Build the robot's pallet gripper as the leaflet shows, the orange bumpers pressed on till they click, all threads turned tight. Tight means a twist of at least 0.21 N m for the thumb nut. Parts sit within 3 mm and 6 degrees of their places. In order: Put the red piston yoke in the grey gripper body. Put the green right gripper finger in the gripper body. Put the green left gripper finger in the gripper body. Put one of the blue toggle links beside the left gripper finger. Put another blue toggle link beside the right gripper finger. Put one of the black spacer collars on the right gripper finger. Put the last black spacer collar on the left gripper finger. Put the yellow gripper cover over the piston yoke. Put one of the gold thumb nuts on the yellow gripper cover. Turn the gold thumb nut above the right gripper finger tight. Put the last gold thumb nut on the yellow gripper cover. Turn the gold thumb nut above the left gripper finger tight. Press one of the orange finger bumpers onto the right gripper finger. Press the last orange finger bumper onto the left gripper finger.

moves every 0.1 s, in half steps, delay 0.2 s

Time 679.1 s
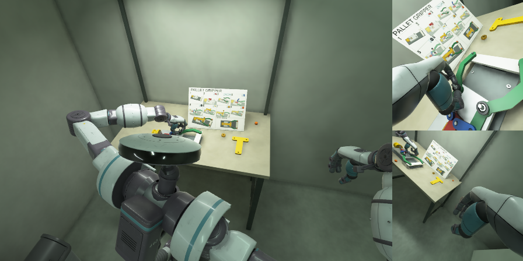C542 R623672371500600500500500600028t522533653i534582655m509582654e596673252 L453753531501600500428500430011t524465633i526422635m509444579e330675470

Lt500503500i499492500m500502509
Lt500499499i499495500m500502509
Lm500500507
Lt500498500m500500505
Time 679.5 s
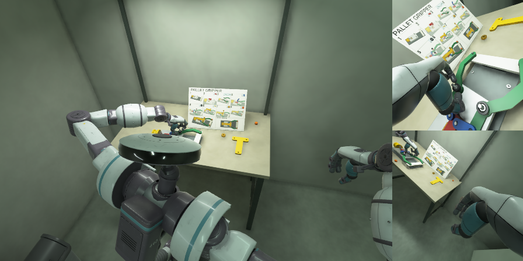C542 R623672371500600500500500600028t522533653i534582655m509582654e596673252 L453753531501600500428500430019t524470634i525414635m509446586e330675470

hold
Li500500501
Li500501501
L500498500t500504500i499497500
L500484500t500508500i499493500
L504468500t500508500i499492499
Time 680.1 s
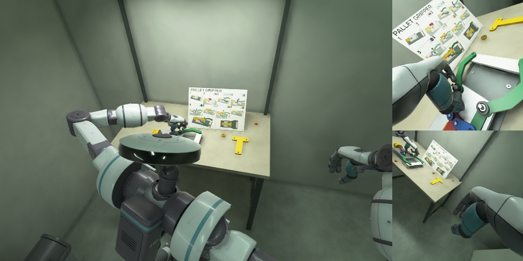C542 R623672371500600500500500600028t522533653i534582655m509582654e596673252 L454753531501600500428501430017t524468633i525413635m509446593e330675470

L524460496500506500500i500497500
L549464488500514500500e529478528
L581476483500524500500e554470547
L603486479500528500500i500501500e573466556
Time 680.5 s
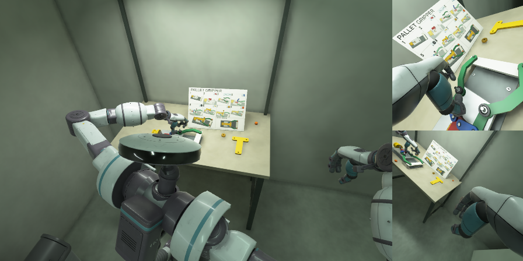C542 R623672371500600500500500600028t522533653i534582655m509582654e596673252 L455748530501600500427501431029t524476633i524406635m509446593e330675471

L618500473500532502500e586466563
L624500473500536500500e598466564
L626502471500536500500e604474561
L626502471500536498500e611476556
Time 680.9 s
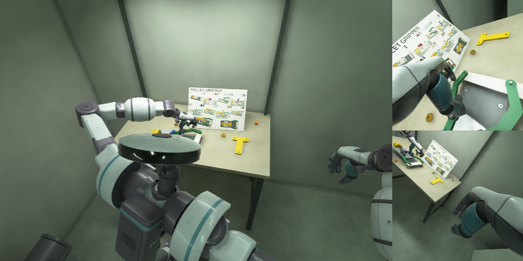C542 R623672371500600500500500600028t522533653i534582655m509582654e596673252 L474745526501600500416500446029t524476633i525407635m509446593e344668481

L626508471500536500500e613484552
L624508473500536500500e617486546
L626510473500536498500e616494540
L626512473500534498500
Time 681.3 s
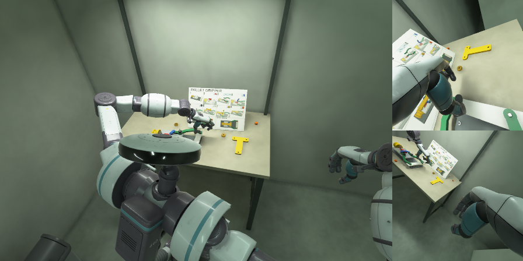C542 R623672371500600500500500600028t522533653i534582655m509582654e596673252 L499746521500600500405500469029t524476633i525408635m509446593e366663493

L624514473500534498500
L624516471500536500500e621522523
L620518473502534498500e620530517
L616520474502532498500e619536512
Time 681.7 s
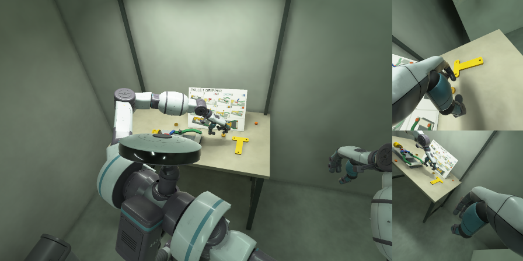C542 R623672371500600500500500600028t522533653i534582655m509582654e596673253 L524748515499600499400499493029t524476633i525408635m509446593e391664500

L600526477500528498500e601540505
L585526480500524498500e588536500
L563526486502518498500
L543526490502512500500
